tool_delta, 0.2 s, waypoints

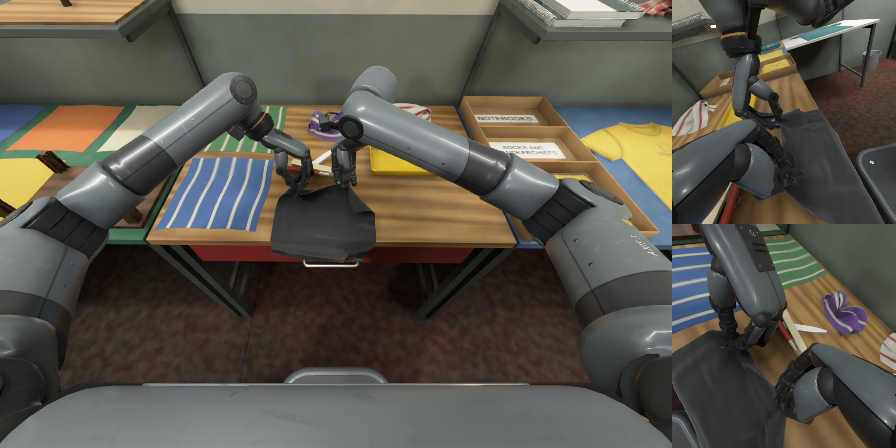R 18 449 433, 1 89 -45, -31 43 85, 0, tips 17 44 121, 24 56 124, 6 56 123, -13 52 121. L -97 449 429, 0 94 -33, -97 -8 -23, 0, tips 17 -43 122, 24 -57 125, 6 -55 124, -13 -52 121. Base. Head 0 55. Camera 1304, 0 82 57, 100 0 0

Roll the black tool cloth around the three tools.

R493521502500500501500t501506498i500495498m500499499r500500500 L481495505499504500501t502488495i499511496m500503499r500500500 B500500500 E501500
